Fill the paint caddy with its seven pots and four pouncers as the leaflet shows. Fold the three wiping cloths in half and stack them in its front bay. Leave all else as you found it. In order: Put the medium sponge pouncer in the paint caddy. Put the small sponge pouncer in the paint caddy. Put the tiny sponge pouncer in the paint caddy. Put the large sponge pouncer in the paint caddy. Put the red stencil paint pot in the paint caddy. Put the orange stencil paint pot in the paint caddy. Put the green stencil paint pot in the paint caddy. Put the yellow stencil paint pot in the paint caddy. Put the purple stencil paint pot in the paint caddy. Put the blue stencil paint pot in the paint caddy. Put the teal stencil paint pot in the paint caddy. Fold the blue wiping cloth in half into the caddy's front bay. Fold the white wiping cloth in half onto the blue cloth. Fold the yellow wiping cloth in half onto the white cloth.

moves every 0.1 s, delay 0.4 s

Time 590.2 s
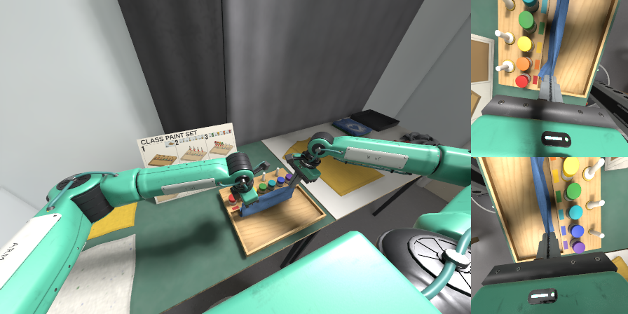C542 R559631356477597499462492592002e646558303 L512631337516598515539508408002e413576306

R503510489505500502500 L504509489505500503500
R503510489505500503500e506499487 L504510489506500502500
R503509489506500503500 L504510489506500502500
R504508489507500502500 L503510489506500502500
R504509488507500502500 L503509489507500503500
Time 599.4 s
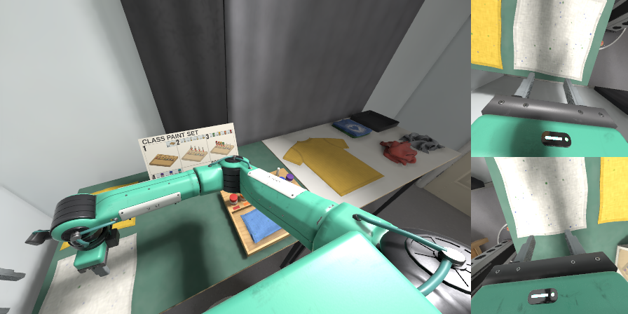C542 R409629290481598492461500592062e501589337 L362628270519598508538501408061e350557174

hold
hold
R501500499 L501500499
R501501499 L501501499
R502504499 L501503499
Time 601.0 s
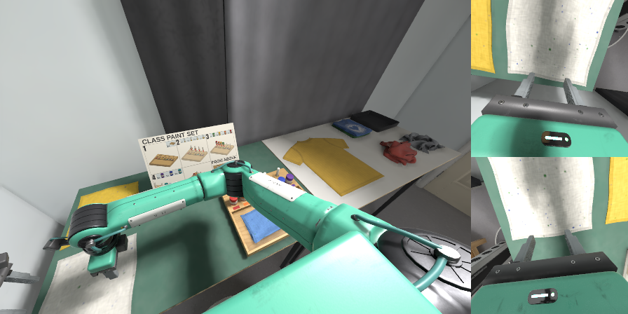C542 R410641290481598492461500592062e504595337 L363640270519598508538500408061e348559178

R501519500 L501519499
R502516500 L502517499
R502513499 L502513500
R502510500 L501510500500500500500
R501507500 L501507499
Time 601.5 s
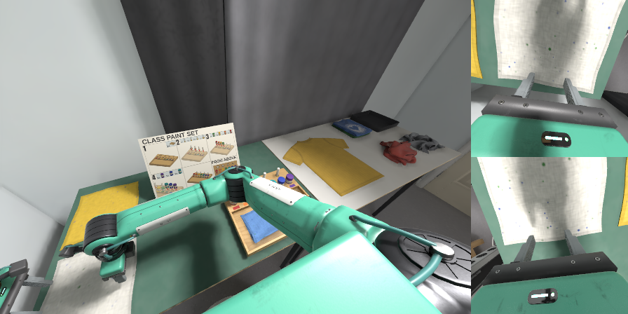C542 R410652290481598492461500592062e505600335 L363652270519598508538500408061e347561181

R501504500 L501504499
R501502499500501500497 L501503499
R501503499500501500496
hold
hold
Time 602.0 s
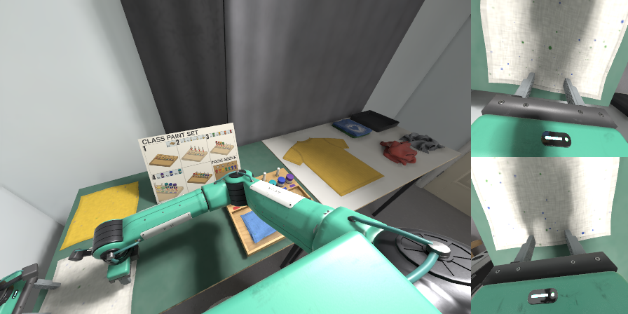C542 R410658290481598492461500592062e506602334 L363658270519598508538500408061e347562183

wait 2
R500502500501500500490 L502503500500500500490
R500503500501500500490 L502503500500500500490
R501503500500500500503
L501503499
R501503500
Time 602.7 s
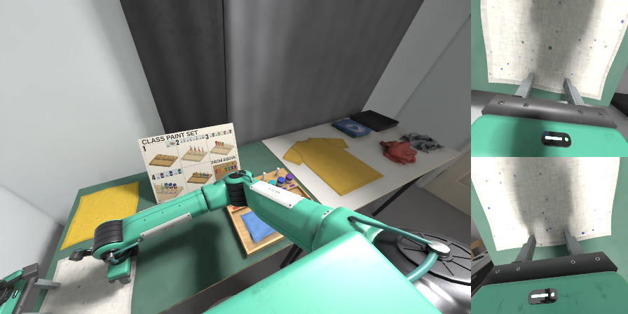C541 R410658290481598492462500592050e505602334 L363658270519598507538499408061e346563184

hold
R501499500 L501499500
L501499500500500500503
L501500500500500500503
hold
R501500499
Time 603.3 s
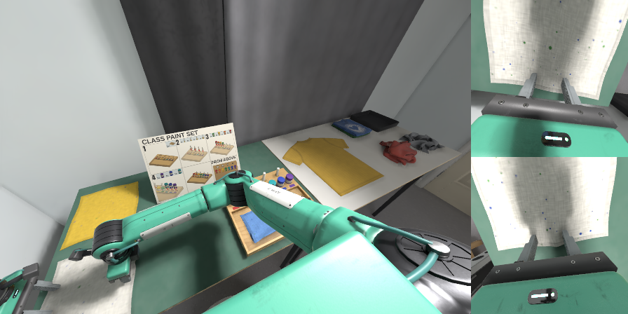C541 R410658291481598492462500592052e505602334 L363657270519598507538499408052e346563184

R501500499500500500490 L501500499500500500490
R501501499500500500490 L501501499500500500490
R501502500500500500503 L501502499500500500503
R501503500 L501503499
R501503500500500500492 L501503499500500500490
L501503499500500500490
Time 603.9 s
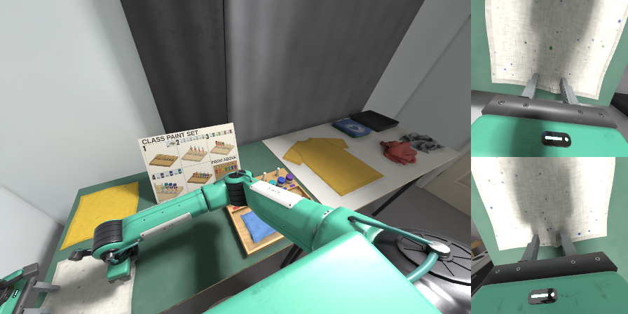C542 R410658290481598492462500592043e506602334 L363657270520598507538499408045e346563183

hold
L501503500500500500503
R501503500500500500493 L501503500500500500495
hold
hold
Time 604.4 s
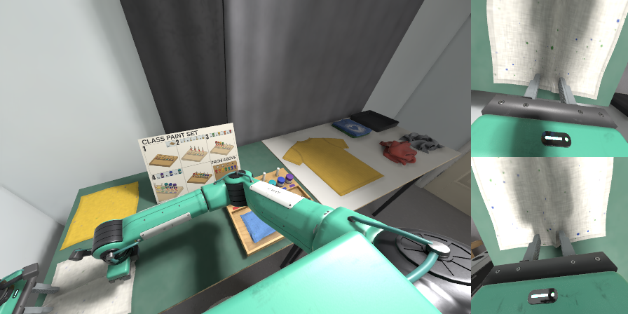C541 R410658291481598492462500592038e505602334 L363658270520598508538499408038e346563184

hold
R501503500500500500492 L501503499500500500490
L501503499500500500490
R501504500
hold
hold
